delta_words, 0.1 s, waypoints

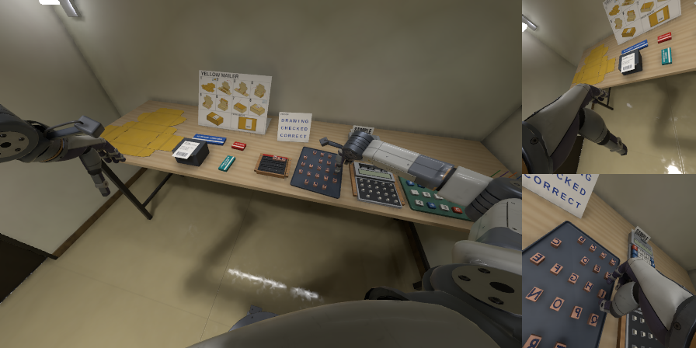R 333 532 545, 0 100 0, 40 0 92, 20, tips 15 23 124, 15 71 126, 7 44 74, -10 40 66, -21 39 60. L -374 317 303, 0 100 0, 26 0 -96, 96, tips 15 12 123, 21 -106 124, 4 -106 125, -13 -107 122, -28 -104 102. Base. Camera 574, 0 73 69, 100 0 0

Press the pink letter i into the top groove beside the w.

R right 2 down 2 tipaway 0 open 1t500499501i500500500m500500500r500500499l500500500 L right 0 B500500500
